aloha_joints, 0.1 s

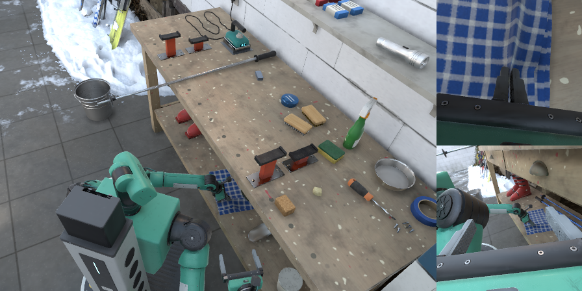R joints -49 10 130 130 -17 97 -31, 20 -428 783, 88 46 -12, 46 -89 -1, 110. L joints 54 -9 -84 61 -130 49 6, 582 -273 284, 24 -50 -83, -91 -42 -1, 4. Torso joints 183. Camera -504 -455 1891, 67 16 -73, 29 -96 5
[0.951, -0.152, -1.460, 1.059, -2.272, 0.853, 0.102, 0.04, -0.855, 0.176, 2.265, 2.261, -0.296, 1.685, -0.548, 1.00, 0.183]

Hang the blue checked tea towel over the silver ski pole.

[1.000, -0.096, -1.435, 1.190, -2.256, 0.941, 0.147, 0.00, -0.855, 0.176, 2.265, 2.260, -0.296, 1.686, -0.548, 1.00, 0.183]
